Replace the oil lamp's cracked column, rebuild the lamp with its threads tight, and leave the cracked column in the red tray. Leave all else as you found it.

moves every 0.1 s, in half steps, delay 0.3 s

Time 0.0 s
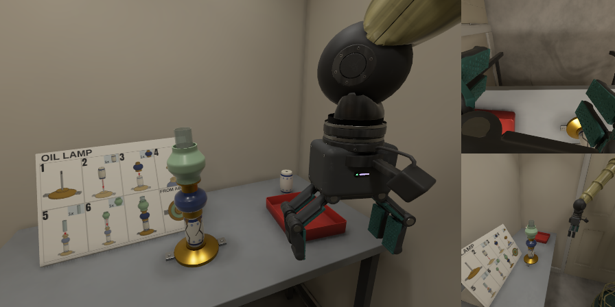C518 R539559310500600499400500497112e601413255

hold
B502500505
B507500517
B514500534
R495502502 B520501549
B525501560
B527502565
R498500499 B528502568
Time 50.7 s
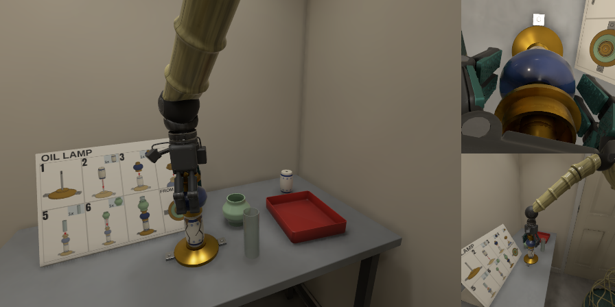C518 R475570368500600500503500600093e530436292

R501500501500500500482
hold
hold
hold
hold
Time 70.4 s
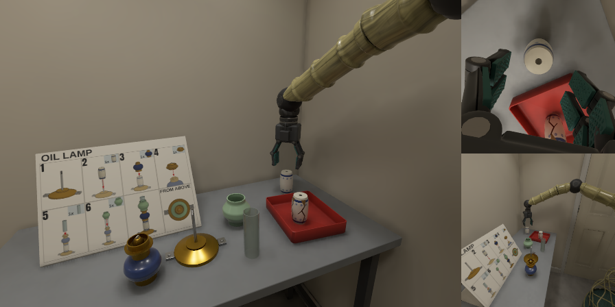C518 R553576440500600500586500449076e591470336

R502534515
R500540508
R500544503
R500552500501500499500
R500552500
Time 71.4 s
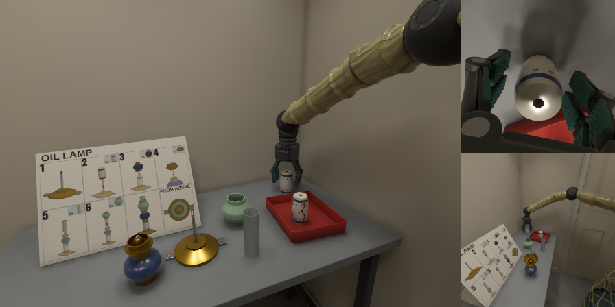C518 R554596443500600500586500449076e588485340

R500498500500500500467
hold
hold
hold
hold
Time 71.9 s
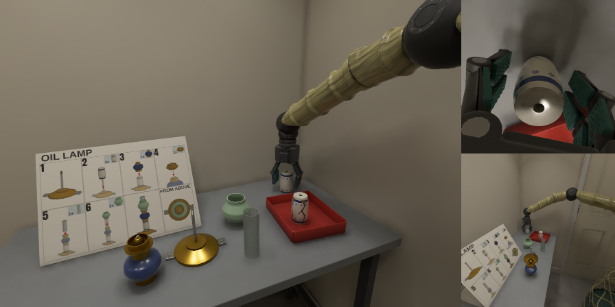C518 R554597443500600500586500449068e588486340

hold
R499500499500500500495
hold
hold
hold
hold
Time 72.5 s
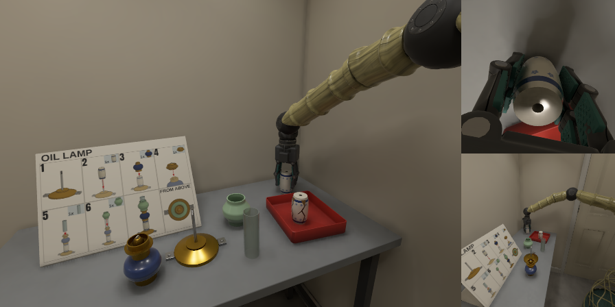C518 R554597443500600500586500449046e588486340

R500486500500496500500
R497472497500492500500
R489456488500488500500
R478450474500484500500
R457444458500480500500
R441446443500480500500
R430448434500480500500
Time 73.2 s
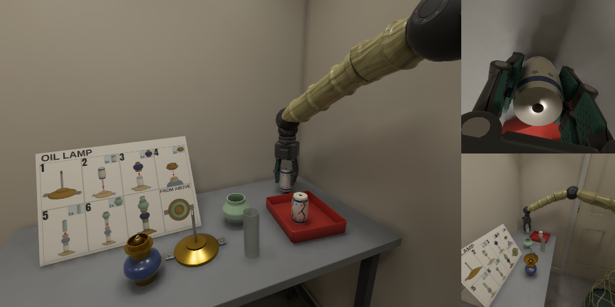C518 R553592442500600500589500454046e589482339

R427452428499480499500
R426456427499480499500e472436469
R424458426497480500500e469440469
R423460427499480501500e473446470
R424462429500478500500
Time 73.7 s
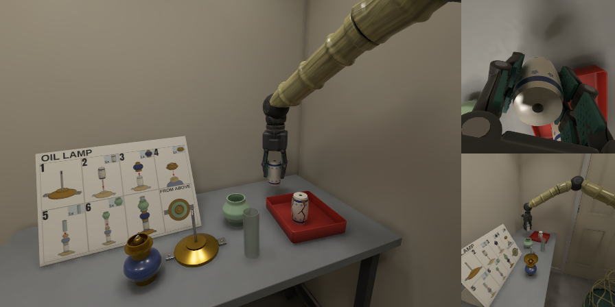C518 R538579428500600501596500471046e586463333

R426466427499480499500
R424466426497480500500
R423468424499480501500
R423470424500480500500
R424472426500480500500
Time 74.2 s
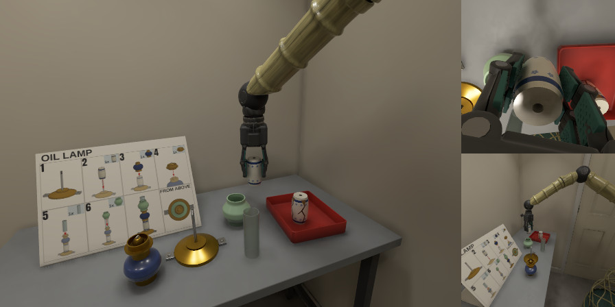C518 R517569408500600501600500490046e578448324

R421474426500480500500
R421476426499480501500
R423480424497480500500
R427486428499480499500
R435492435500480500500
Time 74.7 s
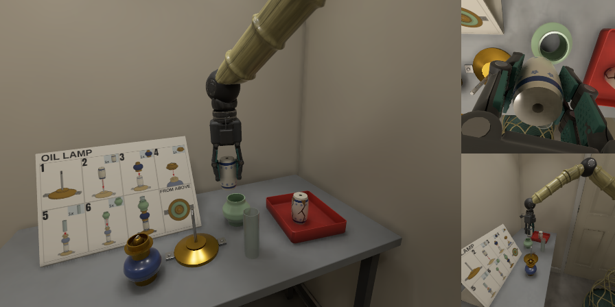C518 R496562388500600501600500509046e569439316

R447502449500484500500
R460512461499488501500
R478520480
R494518495500496500500
R500510500
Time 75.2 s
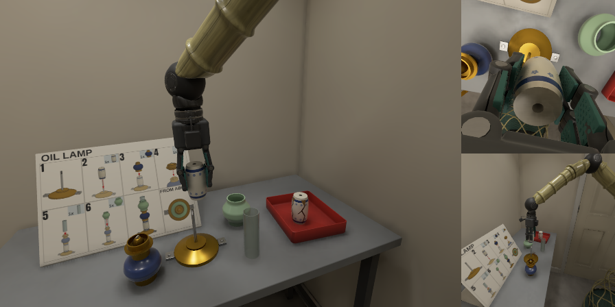C518 R478559371501600501596499527046e560436310

hold
hold
hold
hold
R501502499
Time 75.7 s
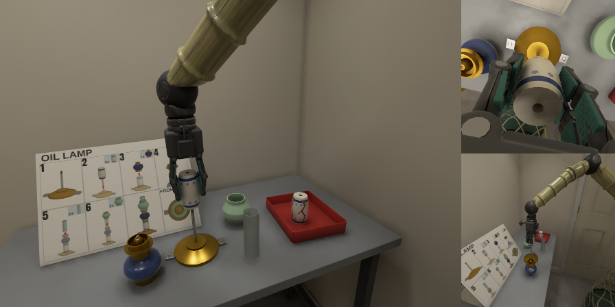C518 R475563368500600500595500530046e557437311

R501506499
R501510499
R500510500
R500508500
R500506500
R501508499
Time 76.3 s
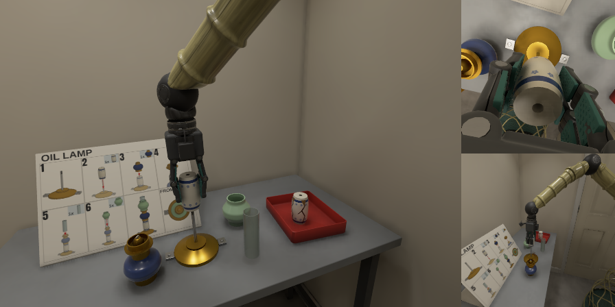C518 R475564368500600500595500530046e557438311

R501508499
R500504500
hold
hold
R500508500
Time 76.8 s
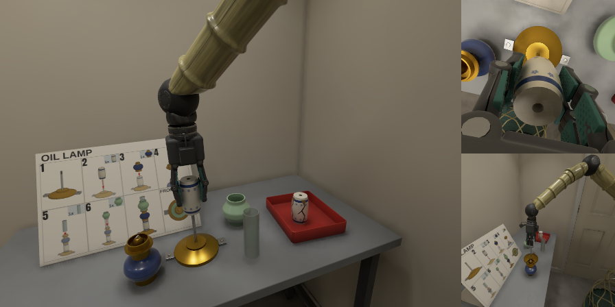C518 R475567368500600500595500530046e557439312

R500522500
R500540500e486518506
R500554500e483524509
R500560500e481530512
R500558500e484532512
R500556500e486532512
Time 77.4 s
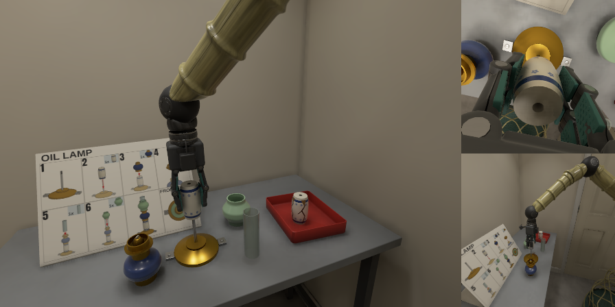C518 R475571368500600500595500530046e555442313

R499550501e488528511
R500536500e490520508
R500522500e495514506
R500508500e497506503
R500502500
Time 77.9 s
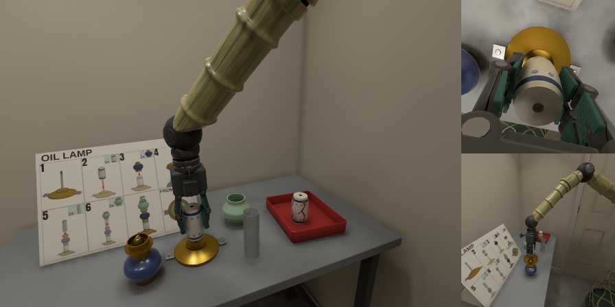C518 R475587368500600500595500530046e551450316

hold
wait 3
R500500500500500500526
hold
hold
hold
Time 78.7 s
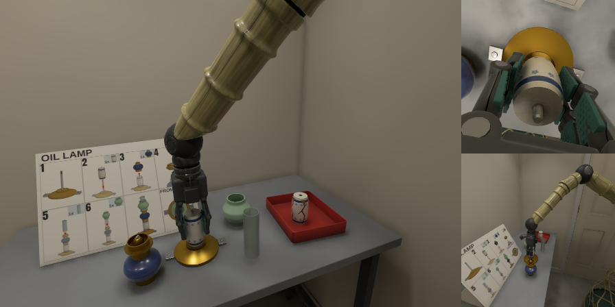C518 R475590368500600500595500530046e550452317

hold
hold
R500492500
R500480500
R500460500
R500438500
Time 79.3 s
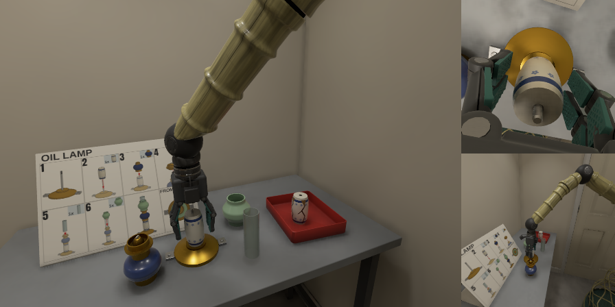C518 R475590368500600500595500530072e550452317

R500424500500500500532
R500424497
R488432489
R468442473
R445456456
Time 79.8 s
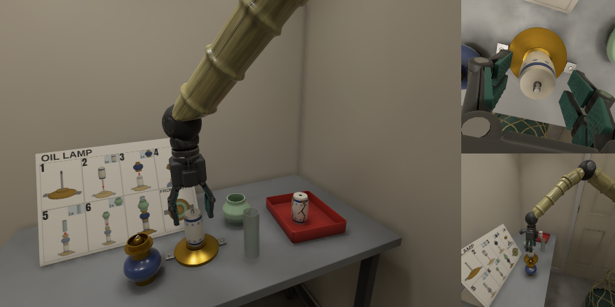C518 R475578368500600500595500530073e554445315

R427470444500500500500e453486463
R419486440e442496463
R422502440
R435518449
R451530461
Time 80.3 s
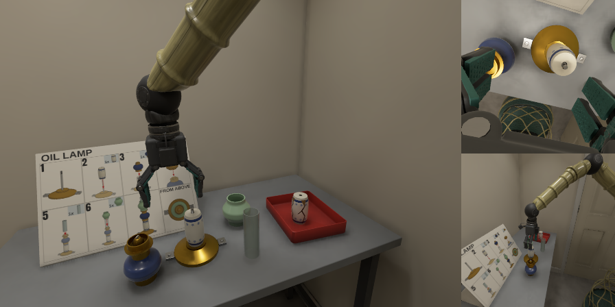C518 R465564360500600500595500530104e549438307

R469530475
R484526488
R496516496
R500508500
hold
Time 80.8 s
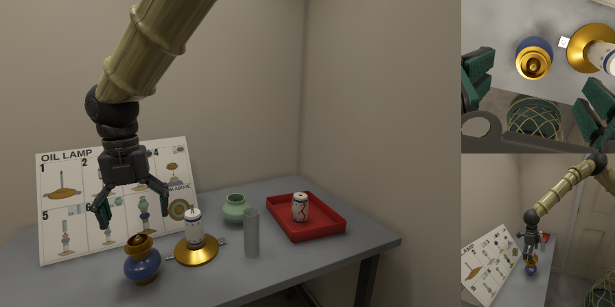C518 R449569348501600500595499530104e537441302

hold
R499512499
R497528497
R497548497
R497562500
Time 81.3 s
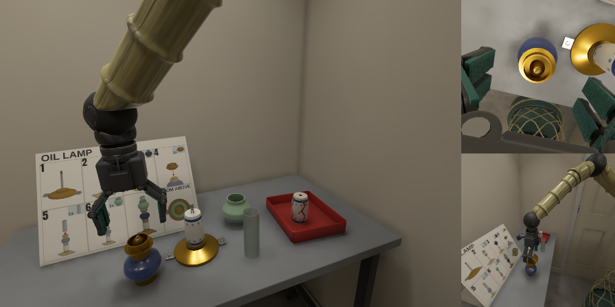C518 R448571348500600500595500530104e536443302

R500576500
R500582500
R500574500
R500560500
R500542500
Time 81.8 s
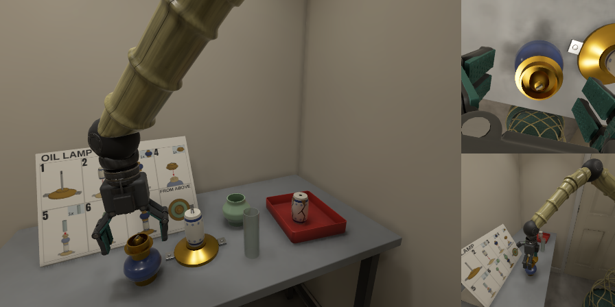C518 R448585347500600500595500530104e532451305

R501528499
R500512500
hold
hold
R500500500500500500472
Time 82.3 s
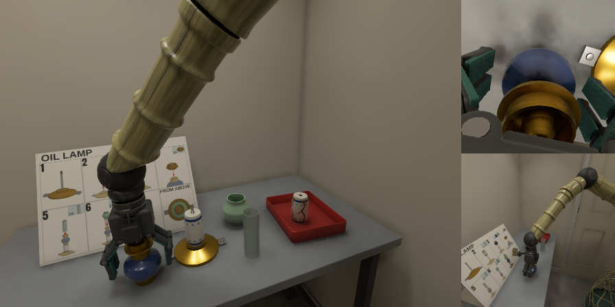C518 R448600347500600500595500530104e528460308

hold
hold
hold
hold
hold
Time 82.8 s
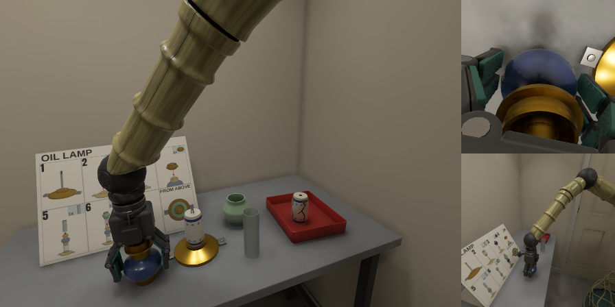C518 R448600347500600500595500530081e528461308

R500500500500500500494
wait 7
R500502500
hold
hold
R500488500
R501470501
R510442507500496500500e517460491
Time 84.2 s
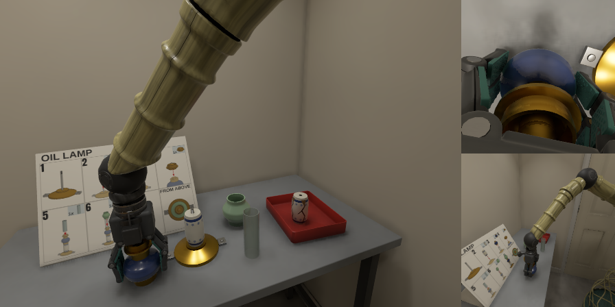C518 R448600347499600500595501530080e528461308

R520418513500494500500e531448493
R532406524500494500500
R544406532
R551406539499496499500
R556410543499494499500
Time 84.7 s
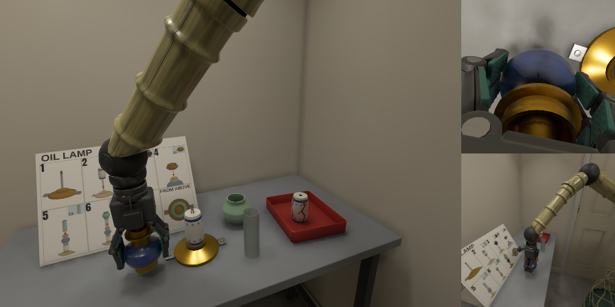C518 R450590349500600500595500533080e532453307

R560418544499494499500
R560430544500494500500
R554450541
R547476535499496499500
R532506527499496499500
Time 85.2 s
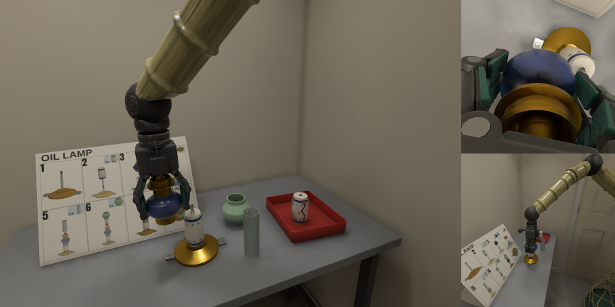C518 R464566359500600500593500537080e549439308

R522528517501496499500
R512534508
R503524503
R500510500
hold
